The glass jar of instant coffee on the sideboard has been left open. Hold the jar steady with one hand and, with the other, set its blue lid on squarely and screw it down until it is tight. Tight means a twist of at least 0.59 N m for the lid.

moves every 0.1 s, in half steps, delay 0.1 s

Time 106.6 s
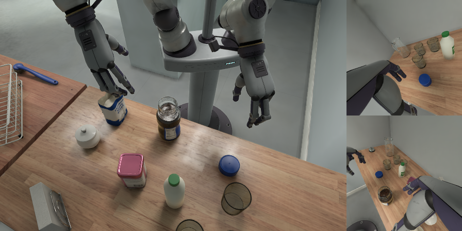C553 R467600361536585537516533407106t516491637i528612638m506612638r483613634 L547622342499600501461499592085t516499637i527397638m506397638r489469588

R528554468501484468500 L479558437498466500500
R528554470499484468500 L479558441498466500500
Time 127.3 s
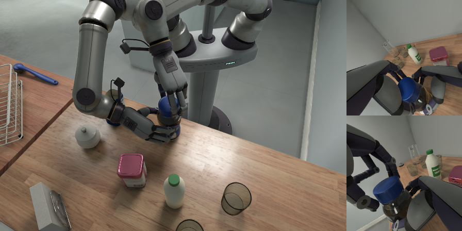C553 R492643354571553547552507415068t516506637i526592638m506588638r485584634 L495623356500600500452500588066t517486637i527404638m506404638r489469588

Rm500485496r499496500 L502498498500504500500
Ri498474495r499497499 L502500496500522500500t500502500
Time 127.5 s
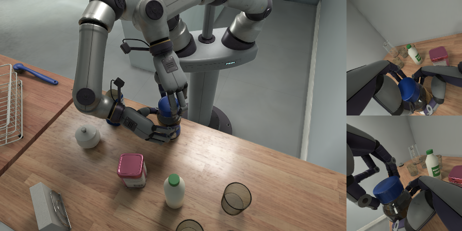C553 R493643354571553547552507415068t516506637i526592638m506588638r485584634 L495623356500600500453500588065t517485637i527404638m506404638r489469588

Rr499499500 L500500496500544500500t500493499i500505500m500505499r500500499
Rr499498500 L502500498502568500500t501478496i499512499m500512498r500501495
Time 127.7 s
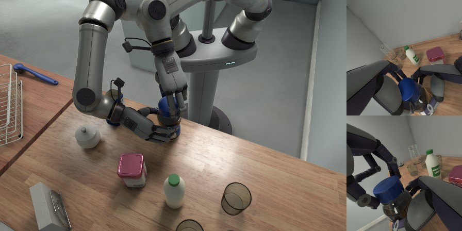C553 R493643354571553547552507415068t517507637i526592638m505588638r485584634 L495623355500600500468500595065t518486637i526405638m506404638r489469588

Ri498473496r499496500 L500500500502588500500t502463491i499519498m500519496
Ri498473496r499496499 L502498500500596502500t502461489i498520498m500518496r500501495
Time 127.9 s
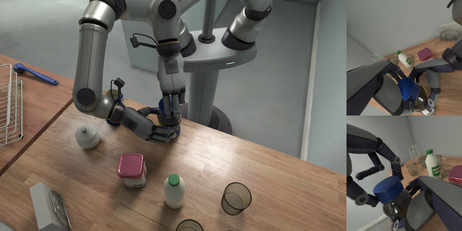C553 R493643354571553547552507415067t517507637i526592638m505588638r485584634 L495623355501600501499499600057t518482636i526408638m505409637r489470584

Ri498473496r499498500 L500500500500596502500t502459488i498524497m500520495r500501495
Ri498473496r499499500 L502500498500588502500m500521495r500501495
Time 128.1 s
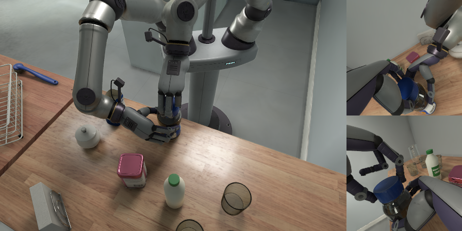C553 R493643354571553547552507415068t517507637i526592638m506588638r485584634 L495623355501600501535499594056t519481637i526408638m506409637r489471582

Ri498473496r499498500 L502502496500582500500r500501495
Ri498473496r499498499 L500502498500570500500t502459487r500501495
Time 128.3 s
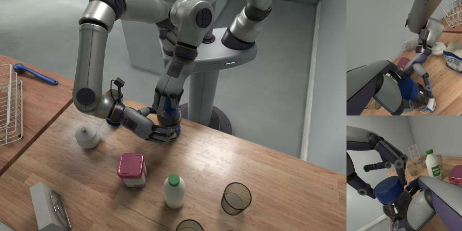C553 R493643354571553547552507415067t517507637i526592638m505589638r485584634 L495623355501600500561499579056t519482637i526409638m506410637r489471578

Ri498473495r499498499 L498504500502562500500r500501495
Ri499473496r499498499 L500506500502558500500r500500495
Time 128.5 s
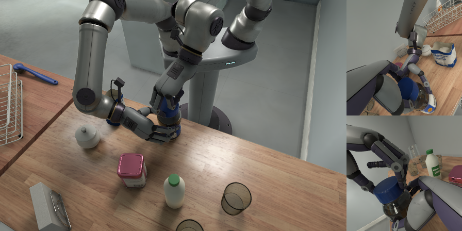C553 R493643354571553547552507415068t517507637i526592638m506588638r485584634 L495623355501600500578500563056t519481637i526409638m505410637r489472575

Rt503543492i499473496r499496499 L498506500502556500500t501459487r500500495
Ri499473496r499496500 L498506502502552500500
